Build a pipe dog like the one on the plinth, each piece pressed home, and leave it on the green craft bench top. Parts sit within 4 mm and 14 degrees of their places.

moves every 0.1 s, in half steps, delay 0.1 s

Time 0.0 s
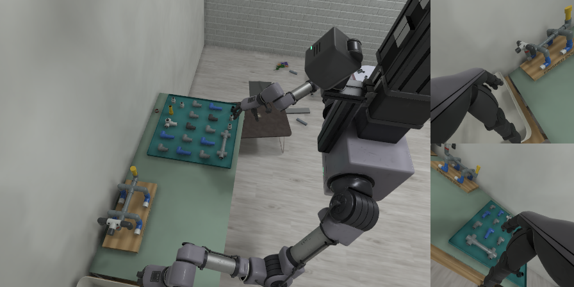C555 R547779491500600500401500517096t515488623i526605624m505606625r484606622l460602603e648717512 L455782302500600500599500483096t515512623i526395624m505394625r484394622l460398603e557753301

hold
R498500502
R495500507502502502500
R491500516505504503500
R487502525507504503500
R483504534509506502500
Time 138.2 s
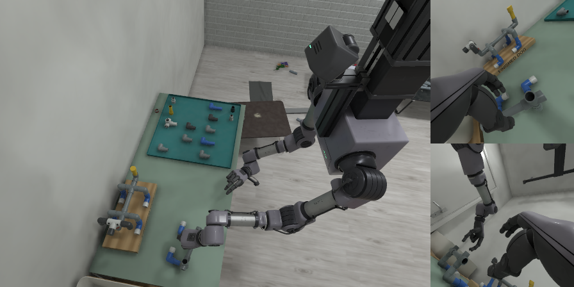C555 R529819411426523437492404474073t515503625i525591626m505591626r489540566l473538559e626780465 L485819352504600500596497471055t515488624i524418625m505418625r489460566l473462559e586772358

L494496496 B489498485
hold
hold
hold
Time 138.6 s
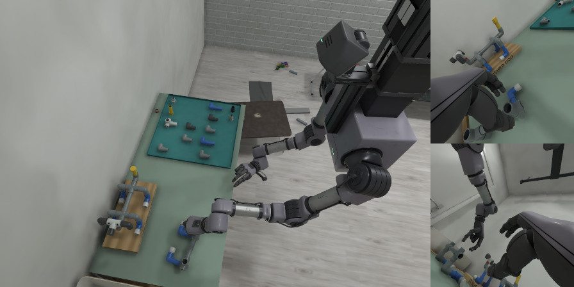C555 R533819416423523440491404475073t515503625i525591626m505591626r489540566l473538559e630780466 L487819359503600499594497467055t515488624i524418625m505418625r489460566l473462559e587772360

hold
hold
hold
L500504500t500497500i500502500m500502500
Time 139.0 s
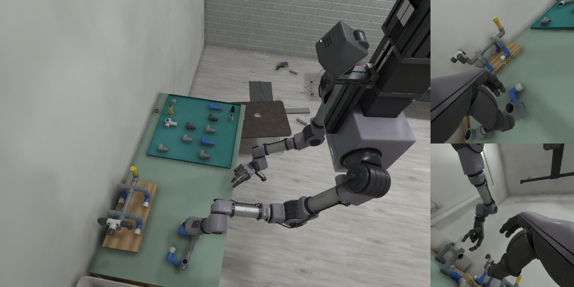C555 R533819416423523440491404475073t515503625i525591626m505591626r489540566l473538559e630780466 L487819358503600500595497467055t515488624i524418625m505418625r489460566l473462559e587772360

L500512500t500494500i500505500m500505500
L502520500500502502500
L502528500502502504500t500495500i500505500m500505500
L502536500t500496500i500505500m500505500
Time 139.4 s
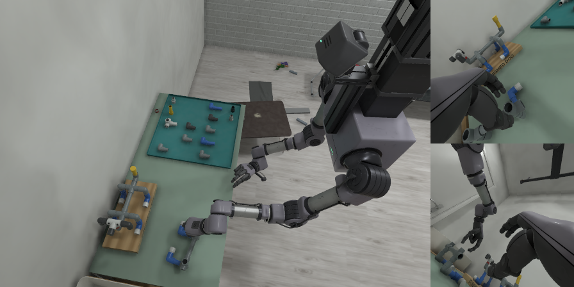C555 R533819416423523440491404475073t515503625i525591626m505591626r489540566l473538559e630780466 L487821359503600500594497467047t515484624i523422625m505422625r489460566l473462559e587772360

L502538498502500504500m500505500
L500530498t500497500i500504500m500505500
L502522500500502502500t500497500i500504500m500505500
L500510500t500496500i500504500m500505500
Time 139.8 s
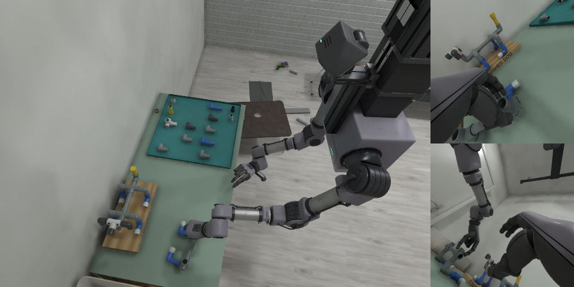C555 R533819416423523440491404475073t515503625i525591626m505591626r489540566l473538559e630780466 L487829358501600501594500467037t515480624i523427625m505427625r489460566l473462559e588772359

L500504500t500496500i500504500m500505500
Lt500496500i500504500m500505500
Lt500496500i500504500m500505500
Lt500496500i500504500m500505500
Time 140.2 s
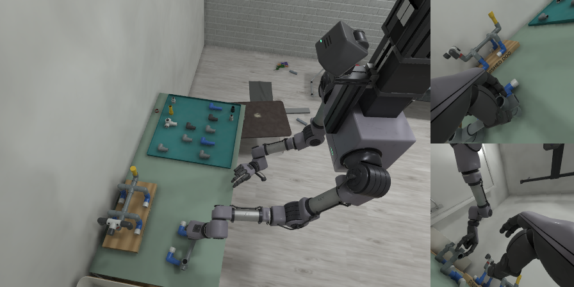C555 R533819416423523440491404475073t515503625i525591626m505591626r489540566l473538559e630780466 L487830358500600501594500466026t515475624i522432625m505434625r489460566l473462559e588772358

Lt500496500i500504500m500505500
Lt500501500i500504500m500500499
Li500504500m500499499
L500500500t501489498i500504499m500506498
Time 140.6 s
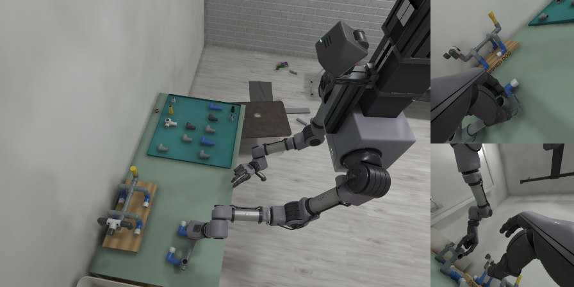C555 R533819416423523440491404475073t515503625i525591626m505591626r489540566l473538559e630780466 L487830358500600501594500466023t515474625i522436625m505436626r489460566l473462559e588772358

Lt503466487i499513495m500517493r500500498l500500498
Lt507450474i498523490m500525488r500500497
Lt508448468i498526488m500527485l500500497
Li498526487m500528484r500500497
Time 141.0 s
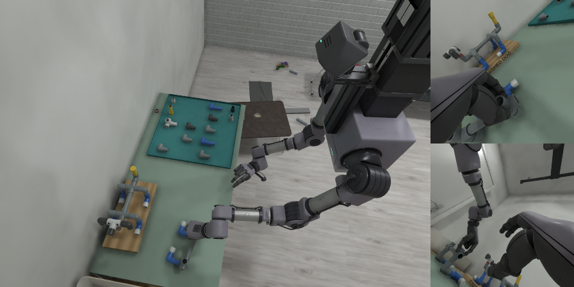C555 R533819416423523440491404475073t515503625i525591626m505591626r489540566l473538559e630780466 L487830358500600501594501466018t515470624i522438625m505437625r489460564l473462557e588772358

Lr500500497l500500498
Li498527487m500529483l500500498
L500502500500498500500r500500497l500500498
L500502498502496500500
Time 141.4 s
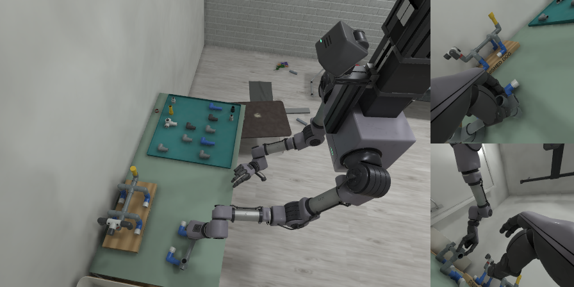C555 R533819416423523440491404475073t515503625i525591626m505591626r489540566l473538559e630780466 L487830358499600501594501466017t514470624i522438625m505437625r489460561l473462555e588773358

L502502498502494502500r500499497l500499498
L502504498500494502500
L502504500500494500500
L500502500500496500500r500499498l500499498
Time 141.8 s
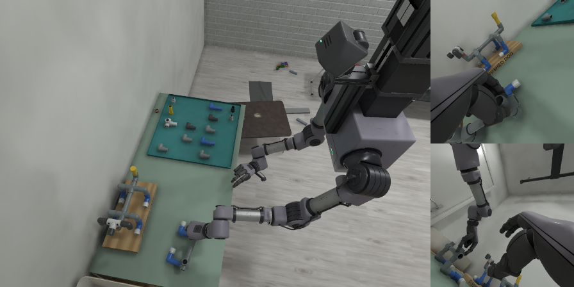C555 R533819416423523440491404475073t515503625i525591626m505591626r489540566l473538559e630780466 L487830358497600502595503469017t514470624i522438625m505437625r488459557l473461553e590773359

L502502498
L502502498
hold
hold
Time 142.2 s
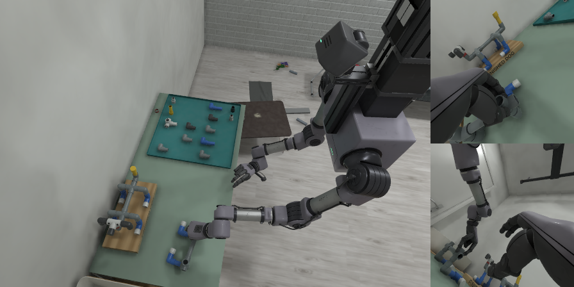C555 R533819416423523440491404475073t515503625i525591626m505591626r489540566l473538559e630780466 L487830358496600502595504470017t514470624i522438625m505437625r488458556l472461551e590773359

hold
L500504500
L500506500500500500500
L502510500
L502514500500498500500
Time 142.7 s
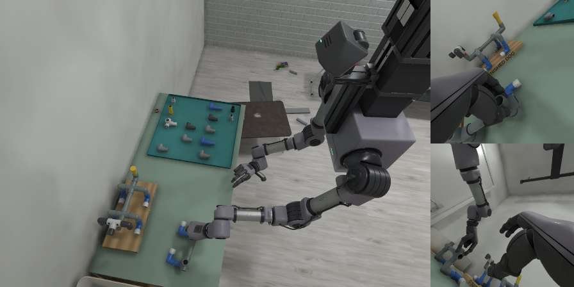C555 R533819416423523440491404475073t515503625i525591626m505591626r489540566l473538559e630780466 L487830358495600502595505470017t514470624i522438625m505437625r488458556l472461551e590773359

L504516500
L504516502500500498500
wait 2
L506520500
L506522502
L508526501
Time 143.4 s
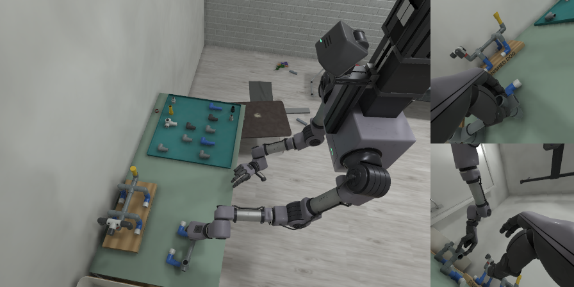C555 R533819416423523440491404475073t515503625i525591626m505591626r489540566l473538559e630780466 L486831358494600501595506471017t514470624i522438625m505437625r488458556l472461551e591774359

L508528501
hold
hold
Li498526488m500528484r500499500l500499500
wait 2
L510530501
L512534501
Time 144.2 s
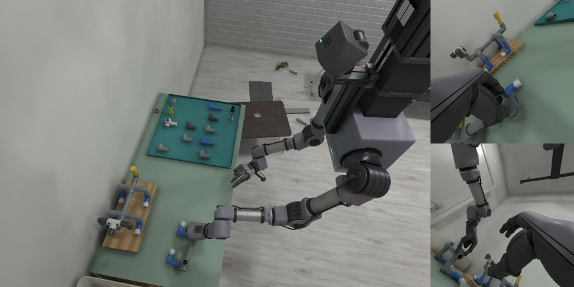C555 R532819416423523440491404475073t515503625i525591626m505591626r489540566l473538559e630780466 L486831358494600501595506471017t514470624i522439624m505437625r488457556l472460551e591774359

L512536503
L514536503
L520538503
hold
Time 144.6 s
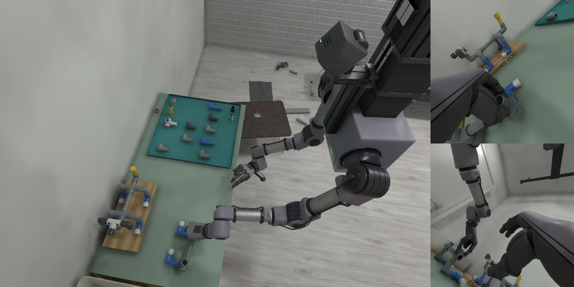C555 R532819416423523440491404475073t515503625i525591626m505591626r489540566l473538559e630780466 L485831358493600502595507471017t514470624i522439624m505438625r488457556l472460551e591774359

L518538503
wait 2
L518534503
L516528503
L514518501
L512508501
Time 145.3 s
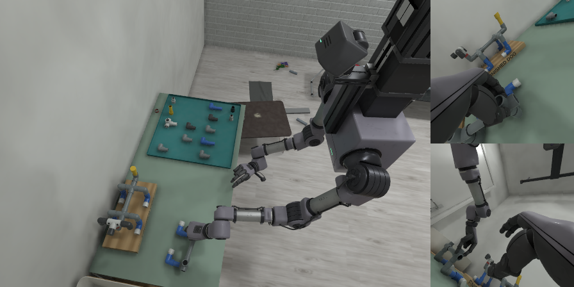C555 R532819416423523440491404475073t515503625i525591626m505591626r489540566l473538559e630780466 L486831358493600502595507471017t514470624i522439624m505437625r488457556l472460551e591774359

L510500501502500494500
L506492500506500494500
L500490498506500496500
L496490498504500498500
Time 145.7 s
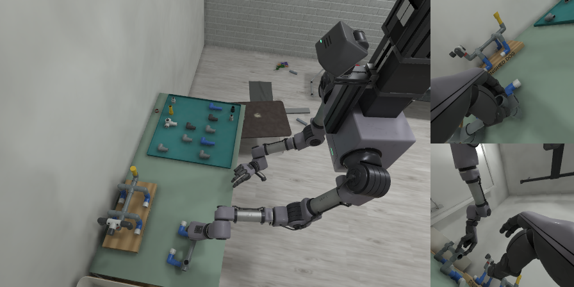C555 R533819416423523440491404475073t515503625i525591626m505591626r489540566l473538559e630780466 L487830358496600504596505471017t514470623i522438625m505437625r488457556l472460551e591774358

hold
hold
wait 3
L500498500
hold
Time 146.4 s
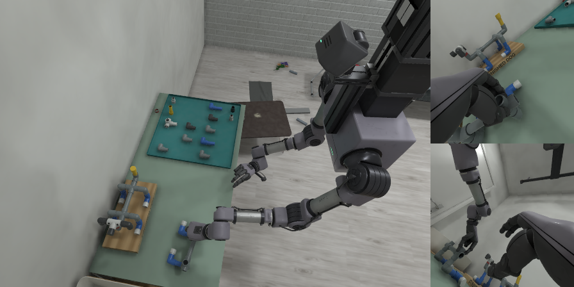C555 R533819416423523440491404475073t515503625i525591626m505591626r489540566l473538559e630780466 L487829358497600505596505471017t514469623i522438625m505437625r488457556l472460551e590773357

hold
hold
L500504500498500500500
L500508500496500500500
L500508502494500500500
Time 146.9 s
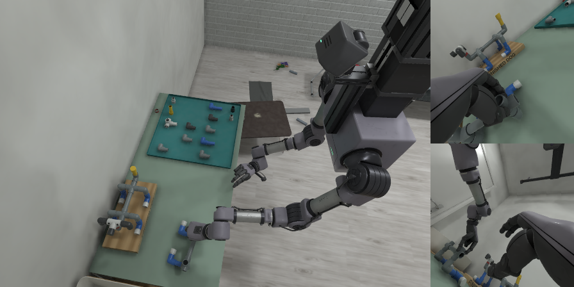C555 R533819416423523440491404475073t515503625i525591626m505591626r489540566l473538559e630780466 L487830358497600505596505471017t514469623i522438625m505437625r488457556l472460551e590773358

L500508502494500502500
hold
hold
hold
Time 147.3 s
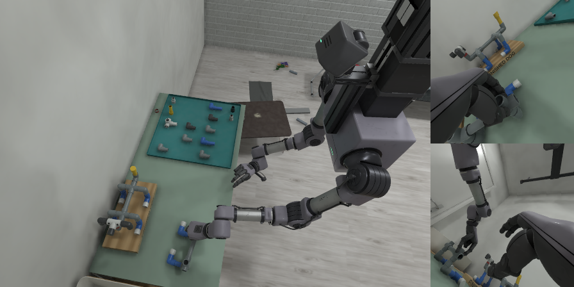C555 R533819416423523440491404475073t515503625i525591626m505591626r489540566l473538559e630780466 L487831358495600502595505471017t514469623i522438625m505437625r488457556l472460551e591774359

hold
Lt506460480i498521491m500522488
R498500498 Lt502485496i499507498m500508497
R500500500 Lt500501500i500499500m500499500
hold
Lt500500499i500499500
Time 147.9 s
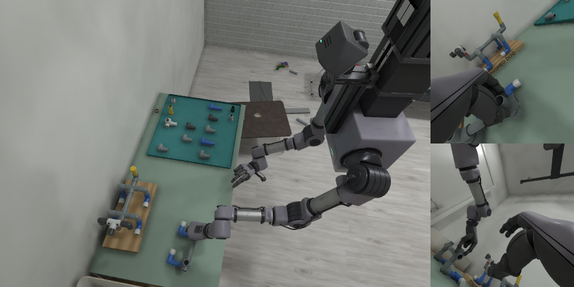C555 R533819416423523440491404475073t515503625i525591626m505591626r489540566l473538559e630780466 L487831358495600502596505471020t514472624i522437625m505437626r488457556l472460551e591774359

L500498500i500499500m500499500
L500488500t500501499i500497500m500497500
L500476502t500505500i501493500m500493500r500501503l500501502
L499460510498504498500t500509500i501488500m500489499r500501505l500501504
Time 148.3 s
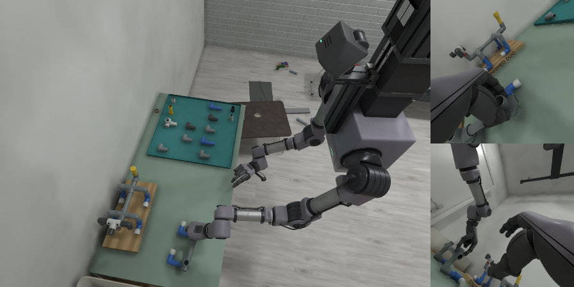C555 R533819416423523440491404475073t515503625i525591626m505591626r489540566l473538559e630780466 L487830358495600502596505471024t514473623i522435625m505434626r488457556l472460551e591774359

L497452520498508496500t501510501i501487500m500489500r500501505l500501504
L498452530500512496500t501510501i501489500m500490500r500501506l500501505
L499456536500514496500t501508501i501492500m500493500r500501505l500501504
L498472532498514496500t500505500i500497500r500501504l500501504
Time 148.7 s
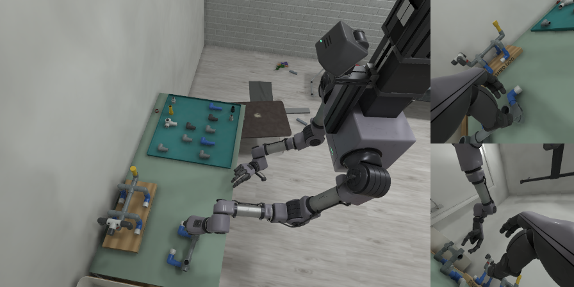C555 R533819416423523440491404475073t515503625i525591626m505591626r489540566l473538559e630780466 L487819363498600501593503464049t515485624i524420625m505421625r489459563l473461556e589773363

L498484526498512496500
L499492514r500501501
L500498504
hold
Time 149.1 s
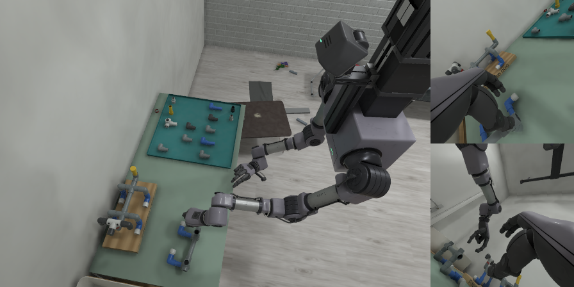C555 R533819416423523440491404475073t515503625i525591626m505591626r489540566l473538559e630780466 L486816367500600500591500458055t515488624i524418625m505418625r489460565l473462559e587772365

hold
hold
B500496494
B499490484
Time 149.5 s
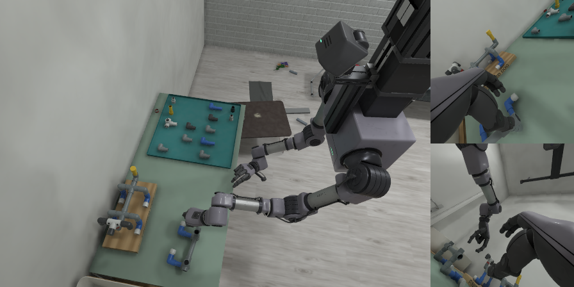C555 R533819416423523440491404475073t515503625i525591626m505591626r489540566l473538559e630780466 L486816367500600500591500458055t515488624i524418625m505418625r489460566l473462559e587772365

B498482472
B496474461
B495468451
B494463442
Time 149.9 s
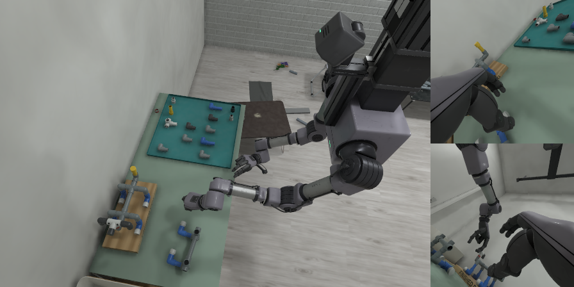C555 R535819434418523448489404476073t515503625i525591626m505591626r489540566l473538559e635780473 L484816390500600500587500450055t515488624i524418625m505418625r489460566l473462559e585772376

B494458434
B493453428
B492451425
B491450422
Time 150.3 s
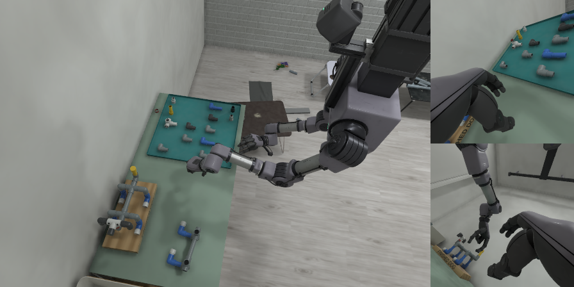C555 R545819473409523465484404478073t515503625i525591626m505591626r489540566l473538559e650780489 L487816440500600500575500433055t515488624i524418625m505418625r489460566l473462559e583772404

B491450422
B491451423
B492453426
B492456431
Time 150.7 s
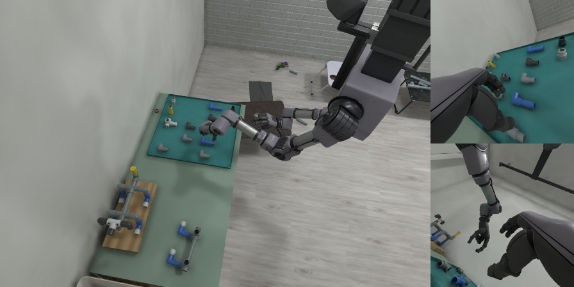C555 R571819518403523490479404483073t515503625i525591626m505591626r489540566l473538559e679780508 L506816501500600500555500416055t515488624i524418625m505418625r489460566l473462559e589772445

B493459436
B494464444
B496471455
B497477464
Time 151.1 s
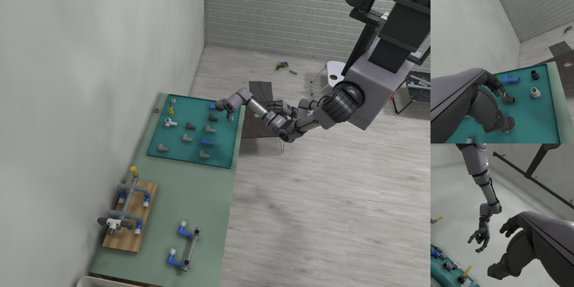C555 R591819541403523505476404487073t515503625i525591626m505591626r489540566l473538559e695780514 L524816535500600500541500409055t515488624i524418625m505418625r489460566l473462559e597772464

B498484475
B499491486
hold
hold
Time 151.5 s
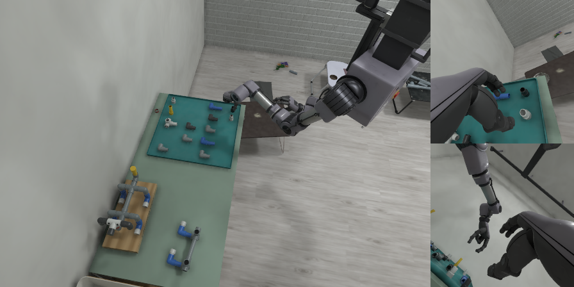C555 R601819550403523512476404488073t515503625i525591626m505591626r489540566l473538559e704780516 L533816548500600500535500406055t515488624i524418625m505418625r489460566l473462559e603772475

hold
hold
hold
hold
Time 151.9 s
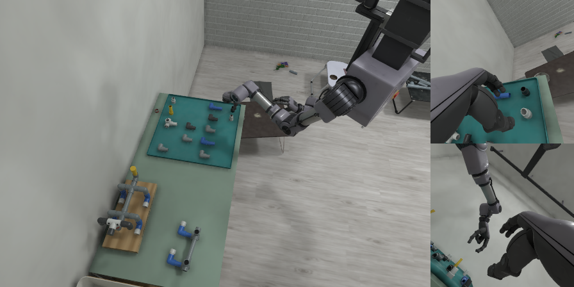C555 R600819549403523511476404488073t515503625i525591626m505591626r489540566l473538559e704780516 L533816547500600500535500406055t515488624i524418625m505418625r489460566l473462559e603772474

hold
L502514501
L502528504
L503542505
L505548507
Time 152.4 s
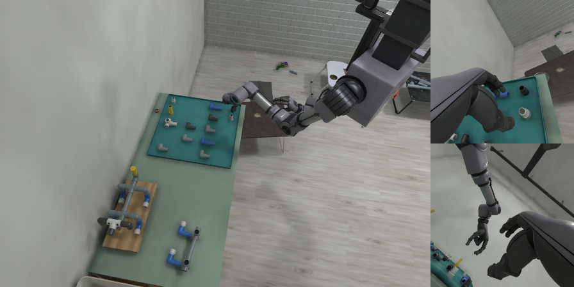C555 R600819549403523511476404488073t515503625i525591626m505591626r489540566l473538559e704780516 L533820547500600500535500406055t515488624i524418625m505418625r489460566l473462559e603772474

L506544505500502500500
L505534504
L502520501
hold
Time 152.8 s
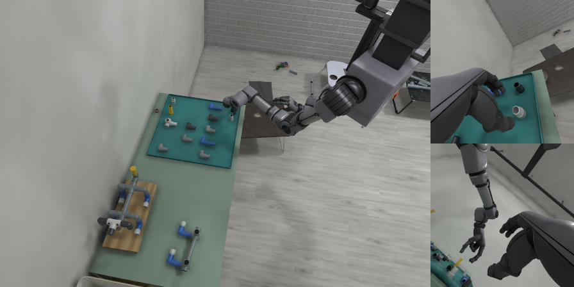C555 R600819549403523512476404488073t515503625i525591626m505591626r489540566l473538559e704780516 L534829548500600500535500406055t515488624i524418625m505418625r489460566l473462559e602771475

hold
hold
L500506500t500496500i500503500m500503500
L501516498t500495500i500505500m500505500
L503530500t500495500m500505500
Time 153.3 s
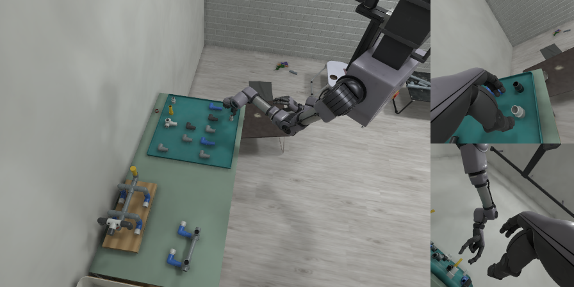C555 R600819549403523511476404488073t515503625i525591626m505591626r489540566l473538559e704780516 L534830548500600500535500406052t515487624i524419625m505419625r489460566l473462559e602771475

L503540500t500496500i500505500m500505500
L500544500t500496500i500505500m500505500
L500544500i500505500m500505500
L500534500t500497500i500505500m500505500
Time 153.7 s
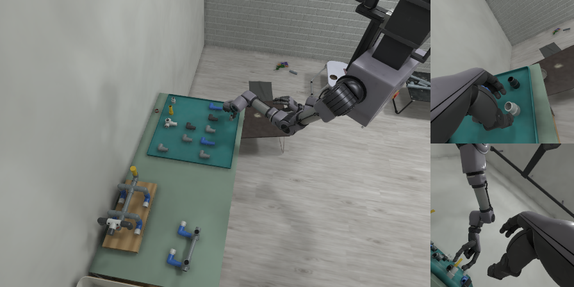C555 R600819549403523512476404488073t515503625i525591626m505591626r489540566l473538559e704780516 L534840548500600500535500406039t515481624i523426625m505427625r489460566l473462559e601770476

L501522498t500497500i500505500m500505500
Lt500496500i500505500m500505500
Lt500496500i500505500m500505500
L500500500t500496500i500505500m500505500
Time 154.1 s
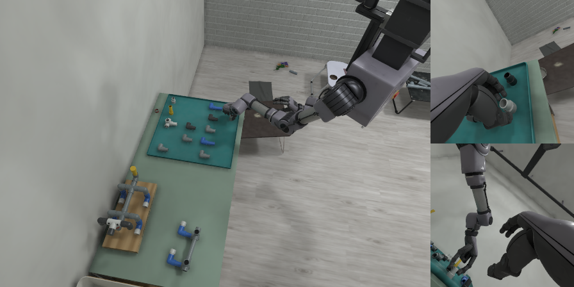C555 R600819549403523511476404488073t515503625i525591626m505591626r489540566l473538559e704780516 L534843548500600500535500406030t515477624i522432625m505433625r489460566l473462559e600770476

Lt500496500i500505500m500505500
Lt500496500i500505500m500505500
Lt500496500i500505500m500505500
Lt500496500i500505500m500505500
